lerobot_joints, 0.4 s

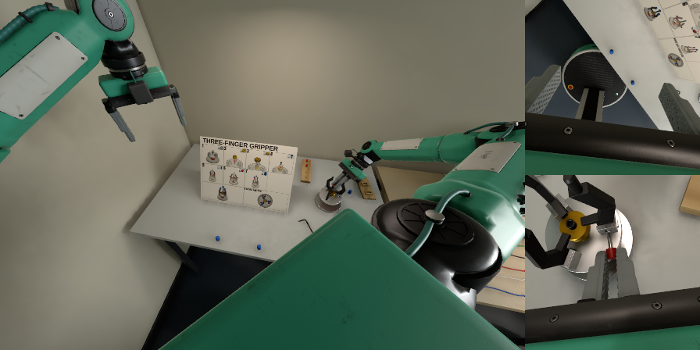R joints 72 94 -112 81 143 -62 67, 357 -628 74, 13 60 -79, 95 -30 -7, 10. L joints 95 5 -66 79 91 -115 75, 578 -50 469, 0 0 -100, 0 -100 0, 110. Torso joints 715. Base. Camera 120 -49 706, 56 -38 -73, -57 -82 0
{"right_j1.pos": 72.1, "right_j2.pos": 94.4, "right_j3.pos": -112.2, "right_j4.pos": 81.5, "right_j5.pos": 142.8, "right_j6.pos": -62.4, "right_j7.pos": 67.2, "right_grip.pos": 9, "left_j1.pos": 95.4, "left_j2.pos": 5.5, "left_j3.pos": -65.8, "left_j4.pos": 78.9, "left_j5.pos": 90.7, "left_j6.pos": -115.3, "left_j7.pos": 74.7, "left_grip.pos": 100, "t1.pos": 715.1, "forward.pos": 0.0, "left.pos": 0.0, "turn_left.pos": 0.0}

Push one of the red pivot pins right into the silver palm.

{"right_j1.pos": 72.0, "right_j2.pos": 94.6, "right_j3.pos": -111.9, "right_j4.pos": 82.7, "right_j5.pos": 142.3, "right_j6.pos": -61.5, "right_j7.pos": 68.4, "right_grip.pos": 0, "left_j1.pos": 95.4, "left_j2.pos": 5.6, "left_j3.pos": -65.7, "left_j4.pos": 79.0, "left_j5.pos": 90.7, "left_j6.pos": -115.3, "left_j7.pos": 74.7, "left_grip.pos": 100, "t1.pos": 715.1, "forward.pos": 0.0, "left.pos": 0.0, "turn_left.pos": 0.0}
